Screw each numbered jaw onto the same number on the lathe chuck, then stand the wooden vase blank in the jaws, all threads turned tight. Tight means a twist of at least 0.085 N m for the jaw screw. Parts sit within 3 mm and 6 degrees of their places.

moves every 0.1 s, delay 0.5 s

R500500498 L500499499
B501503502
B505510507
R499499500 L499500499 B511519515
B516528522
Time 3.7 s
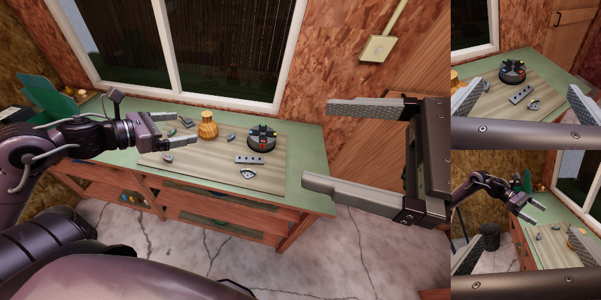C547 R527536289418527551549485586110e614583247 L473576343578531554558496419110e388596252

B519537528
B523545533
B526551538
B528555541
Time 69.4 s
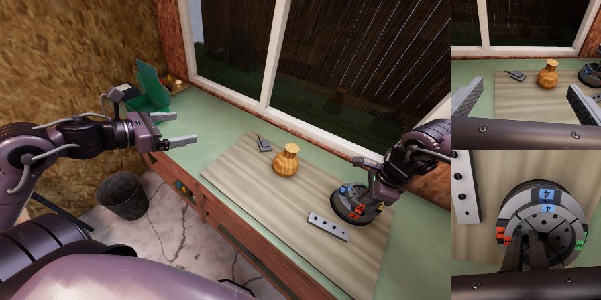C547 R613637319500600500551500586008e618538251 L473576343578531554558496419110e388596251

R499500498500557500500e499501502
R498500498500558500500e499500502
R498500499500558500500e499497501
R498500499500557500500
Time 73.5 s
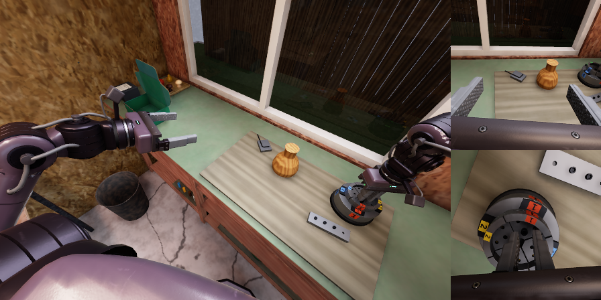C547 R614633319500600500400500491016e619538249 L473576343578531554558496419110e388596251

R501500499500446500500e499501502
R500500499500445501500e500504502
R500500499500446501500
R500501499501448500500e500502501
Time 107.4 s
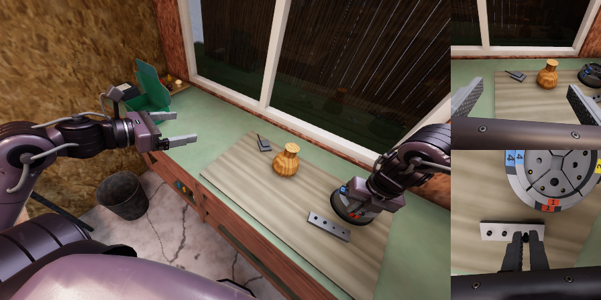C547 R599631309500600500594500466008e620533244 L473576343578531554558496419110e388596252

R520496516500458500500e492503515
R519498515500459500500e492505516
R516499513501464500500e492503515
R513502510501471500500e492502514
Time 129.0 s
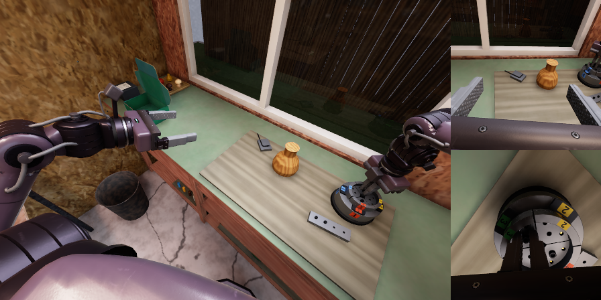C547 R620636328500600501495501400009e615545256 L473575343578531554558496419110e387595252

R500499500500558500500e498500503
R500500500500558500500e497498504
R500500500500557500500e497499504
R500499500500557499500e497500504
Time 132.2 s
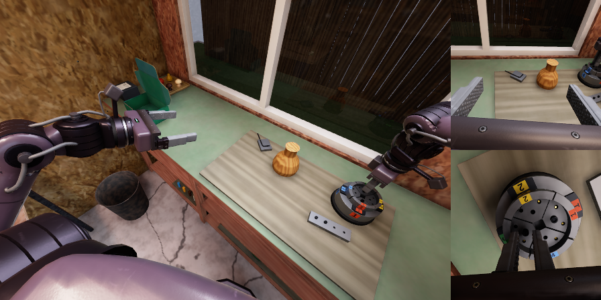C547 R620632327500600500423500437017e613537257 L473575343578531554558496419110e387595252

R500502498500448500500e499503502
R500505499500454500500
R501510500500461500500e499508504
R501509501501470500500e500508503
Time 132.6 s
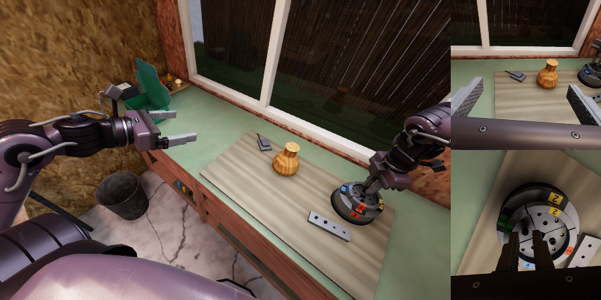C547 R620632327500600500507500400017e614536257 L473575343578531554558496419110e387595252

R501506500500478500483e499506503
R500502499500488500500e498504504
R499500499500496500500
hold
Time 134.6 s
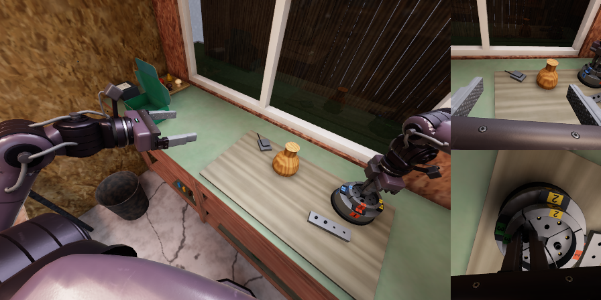C547 R620636328501600500463500407008e615545257 L473575343578531554558496419110e387595252

R500499500500558500500e497499504
R500499500500558500500
R500499500500556500500e498501503
R501499499500548500500
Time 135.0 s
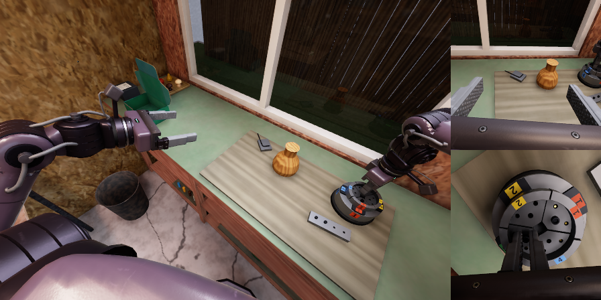C547 R620636328500600500402500479008e615545257 L473575343578531554558496419110e387595252

R501499499500538500500
R501499499500522500500
hold
R501499499500501499500
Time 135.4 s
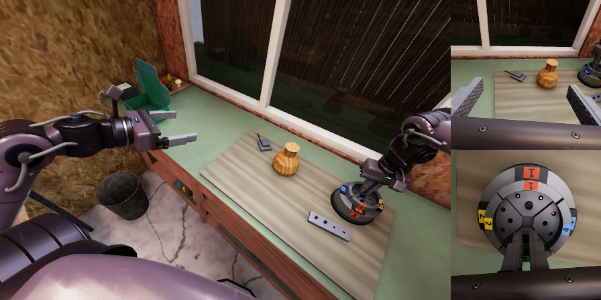C547 R620636328500600499415500552008e615546257 L473575343578531554558496419110e387595252

hold
hold
R501499499500500500510
R501499499500500500505
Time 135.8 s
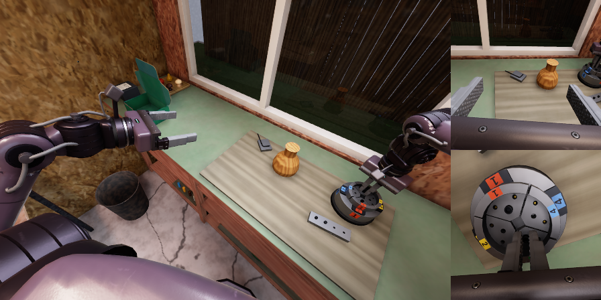C547 R620637328499600499448500585008e615547257 L473575343578531554558496419110e388595252

hold
hold
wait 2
R499499499500498500500
R499495499501488500500e498494502
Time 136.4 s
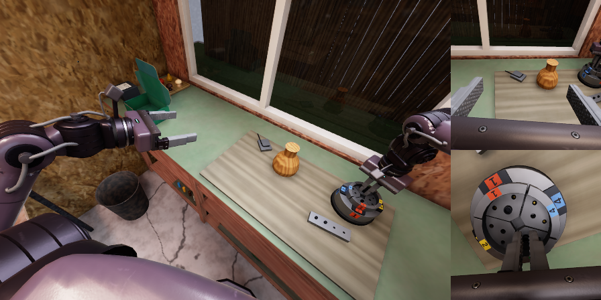C547 R620637328500600499449501586008e615547257 L473575343578531554558496419110e388595252

R500491498501476500503e498489501
R500490498500463500500e497489502
R500491499500451500500e495489505
R499493499500446500500e496487502
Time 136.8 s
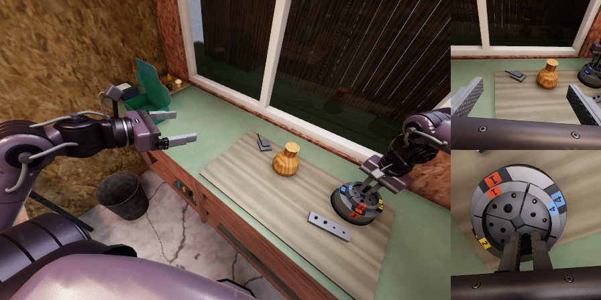C547 R620637328500600499448501585013e615547257 L473575343578531554558496419110e387596252

R499497498500445500500
R500499498500444500500
R500499499500444500500
R500499498500445500500
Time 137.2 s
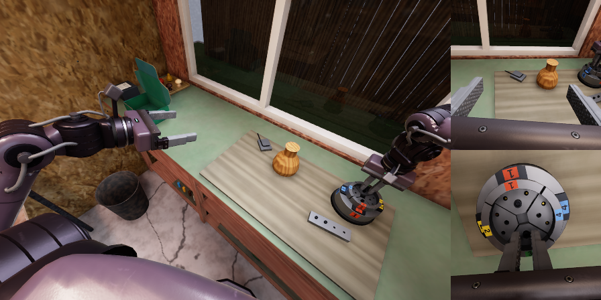C547 R620633328500600500416500555016e615542257 L473575343578531554558496419110e387595252

R499499498500445500500
R499499499501445500500e500500500
R499499498501445500500e502506500
R500500497500444500500
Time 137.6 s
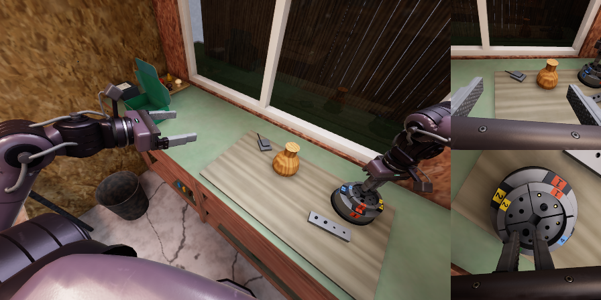C547 R620632327500600500401500484016e614538257 L473575343578531554558496419110e387595252

R500500498500444500500e499501502
R500500499500446500500e500503501
R500502498500448500500
R500506499500454500500e498504504
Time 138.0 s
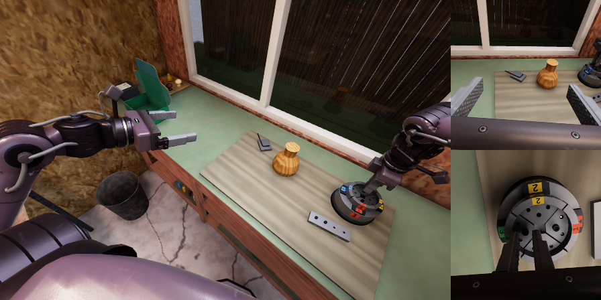C547 R620632328501600500446501416016e613536257 L473575343578531554558496419110e388595252

R500510500500461500500e499509504
R501509500500470500500e499509504
R501505501500478500484e500508502
R501502500501487500500
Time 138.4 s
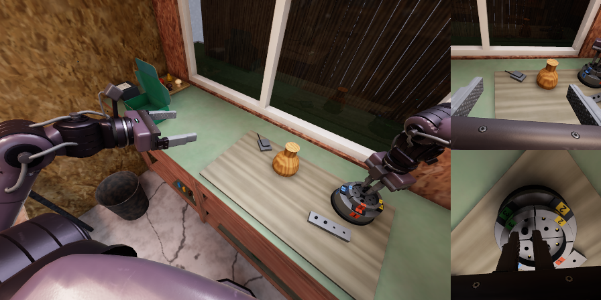C547 R620632327500600500527500404016e614537257 L473575343578531554558496419110e387595252

hold
R500499498500500500500
hold
hold
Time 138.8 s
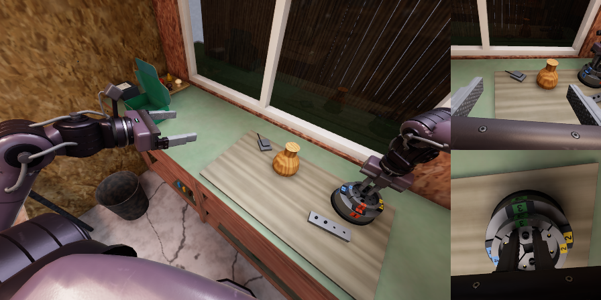C547 R620636327500600500577500436016e614538258 L473575343578531554558496419110e387595252

hold
hold
R500499499500502500500
R500500499500513500500
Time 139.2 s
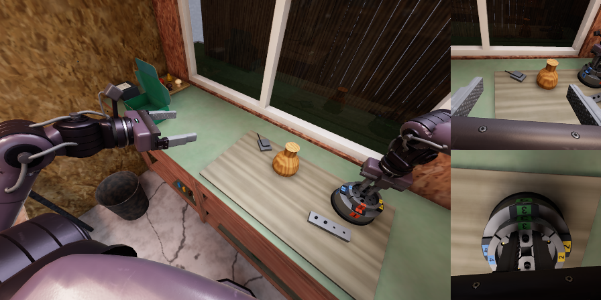C547 R620636328500600501583500445016e614540257 L473575343578531554558496419110e387595252

R500500499500527500500
R500500499500542500500
R500500499500552500500
R500500499500556500500
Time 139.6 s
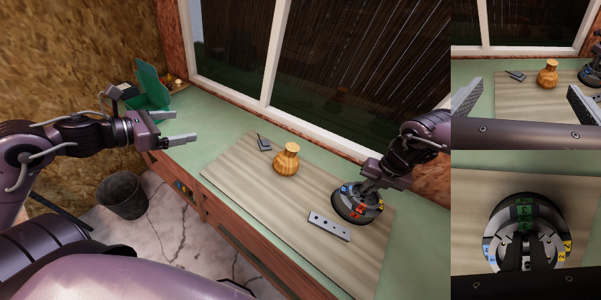C547 R620636328500600500583500445008e614540257 L473575343578531554558496419110e387595252

R500500499500557500500e501508500
R500500499500557500500e499503502
R500500499500557500500e497499504
R500500499500557500500
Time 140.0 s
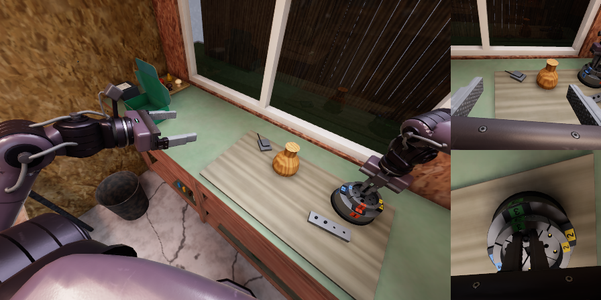C547 R620636328500600500556500417008e615542257 L473575343578531554558496419110e387595252

R500499499500557500500e498500503
R500499499500557500500e497497504
R500499499500557500500e497498504
R500499500500557500500
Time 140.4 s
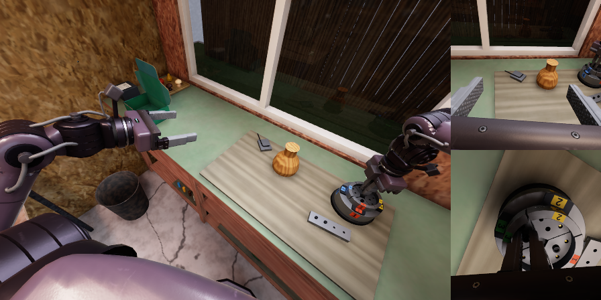C547 R620636328500600500474500404008e616546257 L473575343578531554558496419110e387595252

R500499500500558500500e498501503
R500499499500558500500
R500500499500557500500e498501503
R500500499500549500500
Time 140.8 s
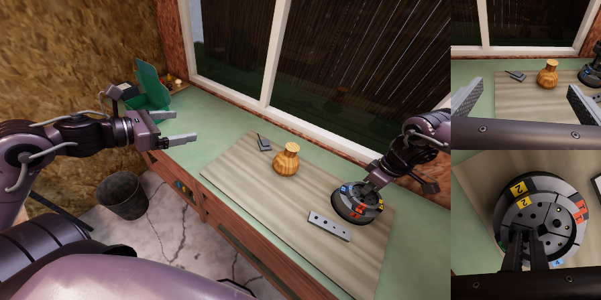C547 R620636328500600500409500458008e615545257 L473575343578531554558496419110e387595252

R500500498500539500500
R499500498500523500500
R500500499500509500500
hold
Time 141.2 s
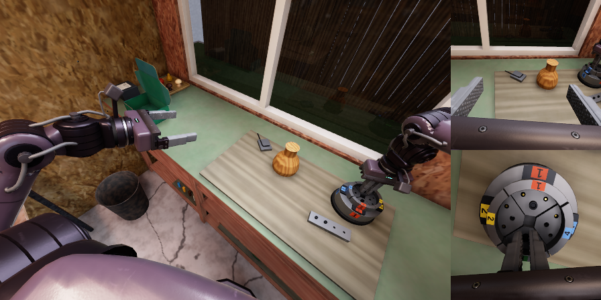C547 R620636328500600499409501542008e615546257 L473575343578531554558496419110e387595252

hold
R500500499500500500510
R500500499500500500504
hold
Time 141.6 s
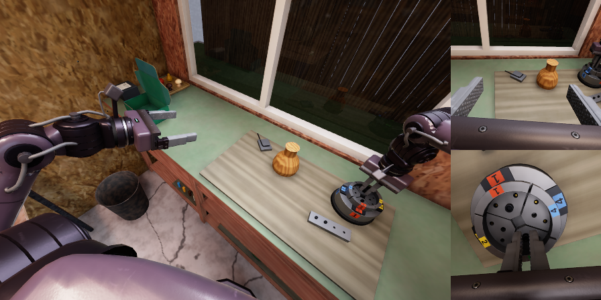C547 R620636328500600499446501584009e615547257 L473575343578531554558496419110e387595252

hold
R499499500
hold
hold
R500499498
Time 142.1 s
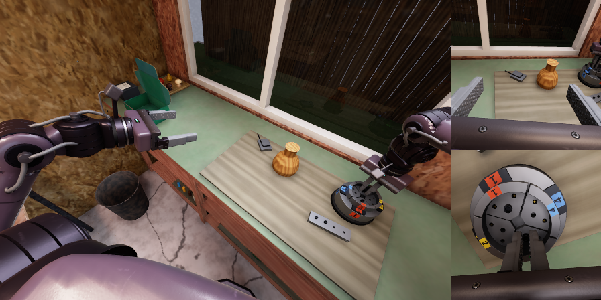C547 R620636328500600499448501585011e615547257 L473575343578531554558496419110e387595252

hold
hold
hold
R500493499
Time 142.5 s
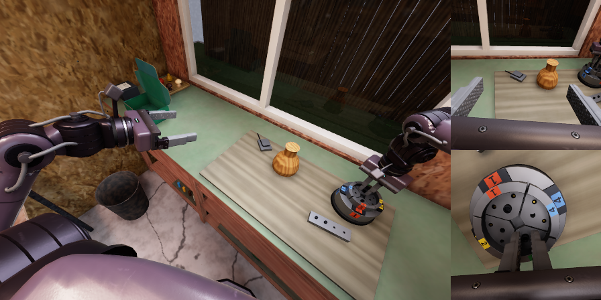C547 R620636328500600499448501585013e615547257 L473575343578531554558496419110e387595252

R499486499500498500500e499491500
R496481497501491500500e499482498
R492481494500482500505e499481497
R488485491500470500500e500485496
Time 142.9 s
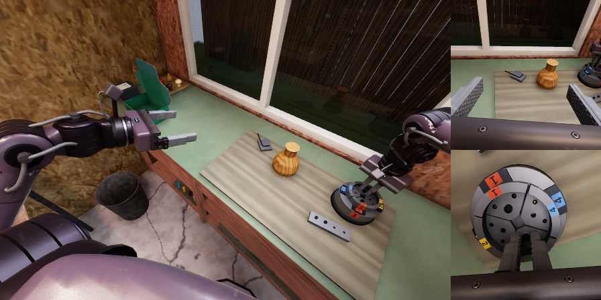C547 R620636328500600499448501585013e615547257 L473575343578531554558496419110e387595252

R486491490500461500500
R485496489500457500500
R484498489500457500500
R483499489500456500500e500491496
